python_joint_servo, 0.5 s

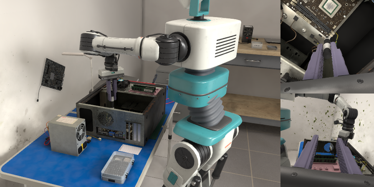R joints 74 57 -95 64 -2 96 -111, 448 -223 352, -23 97 1, 97 23 0, 42. L joints 91 26 -110 88 -88 70 -138, 492 123 152, 0 0 -100, 32 95 0, 17. Torso joints 385. Base. Camera -555 1032 739, 63 -68 -38, -73 -68 1
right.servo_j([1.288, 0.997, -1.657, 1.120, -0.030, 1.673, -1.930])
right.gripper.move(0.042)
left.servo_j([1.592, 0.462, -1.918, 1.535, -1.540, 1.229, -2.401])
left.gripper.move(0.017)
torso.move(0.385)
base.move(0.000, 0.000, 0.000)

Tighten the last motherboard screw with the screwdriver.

left.servo_j([1.601, 0.466, -1.912, 1.541, -1.533, 1.238, -2.288])
left.gripper.move(0.000)
